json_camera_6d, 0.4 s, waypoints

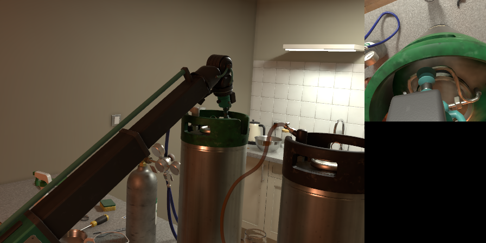R 151 -5 1302, 17 90 40, 65 21 -73, 40. Camera 797, 4 -99 -15
{"arm": {"position": [0.151, -0.005, 1.302], "rotation": [0.738, -0.387, 0.553, 0.654, 0.205, -0.728], "gripper": 0.040}}

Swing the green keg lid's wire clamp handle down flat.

{"arm": {"position": [0.151, 0.000, 1.303], "rotation": [0.739, -0.381, 0.556, 0.654, 0.205, -0.729], "gripper": 0.040}}
